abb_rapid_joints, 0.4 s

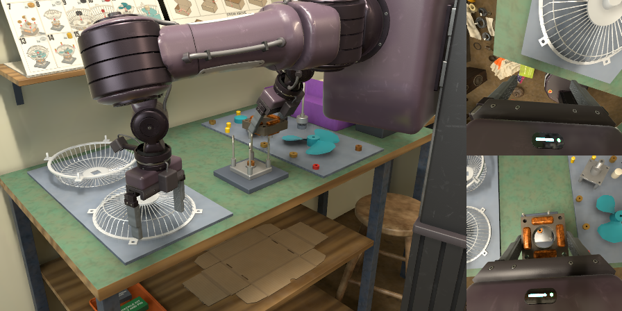R joints 110 17 -123 134 -78 -29 42, 387 -120 165, 51 -13 -85, -25 -97 0, 85. L joints 89 69 -110 117 -71 -10 136, 379 298 92, 0 0 -100, 0 -100 0, 110. Torso joints 778. Base. Camera -218 866 589, 54 -74 -41, -81 -58 -1
T_ROB_R: MoveAbsJ [110.1,16.5,-123.2,134.4,-77.7,-29.3,41.5], vmax, fine, tool0;
T_ROB_R: g_MoveTo 84.9;
T_ROB_L: MoveAbsJ [89.4,69.2,-110.4,117.0,-71.1,-9.5,136.3], vmax, fine, tool0;
T_ROB_L: g_MoveTo 110.0;
Set_torso [778.2];
Set_base [0.0,0.0,0.0];

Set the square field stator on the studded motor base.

T_ROB_R: MoveAbsJ [111.5,14.3,-126.8,128.1,-71.8,-29.4,36.2], vmax, fine, tool0;
T_ROB_R: g_MoveTo 74.8;
T_ROB_L: MoveAbsJ [89.4,69.2,-110.4,117.1,-71.1,-9.6,136.4], vmax, fine, tool0;
Set_base [0.0,0.1,0.0];
